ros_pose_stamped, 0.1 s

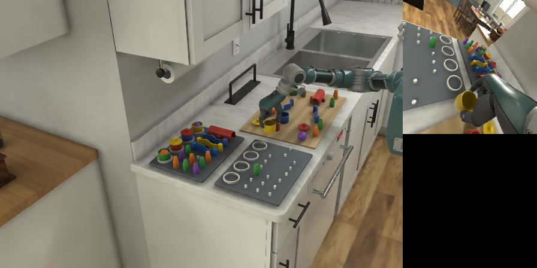R 568 -51 88, 1 0 -100, 67 75 0, 29, tips 15 17 124, 15 76 125, 6 45 62, -10 43 56, -22 42 51. Base. Camera -31 1332 955, 48 -71 -52, -84 -53 -5
pose: {position: {x: 0.5683, y: -0.0510, z: 0.0876}, orientation: {x: 0.356, y: 0.935, z: 0.000, w: 0.003}}
gripper: {position: 0.0287}
thumb: {thumb_x: 0.0148, thumb_y: 0.0168, thumb_z: 0.1243}
index: {index_x: 0.0148, index_y: 0.0758, index_z: 0.1253}
middle: {middle_x: 0.0064, middle_y: 0.0451, middle_z: 0.0623}
ring: {ring_x: -0.0101, ring_y: 0.0431, ring_z: 0.0557}
little: {little_x: -0.0219, little_y: 0.0418, little_z: 0.0506}
base: {forward: 0.0000, left: 0.0000, turn_left: 0.000}

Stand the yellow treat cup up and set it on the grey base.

pose: {position: {x: 0.5736, y: -0.0007, z: 0.0796}, orientation: {x: 0.356, y: 0.934, z: 0.001, w: 0.004}}
gripper: {position: 0.0136}
thumb: {thumb_x: 0.0153, thumb_y: 0.0284, thumb_z: 0.1224}
index: {index_x: 0.0161, index_y: 0.0637, index_z: 0.1234}
middle: {middle_x: 0.0064, middle_y: 0.0452, middle_z: 0.0621}
ring: {ring_x: -0.0104, ring_y: 0.0426, ring_z: 0.0559}
little: {little_x: -0.0213, little_y: 0.0415, little_z: 0.0508}
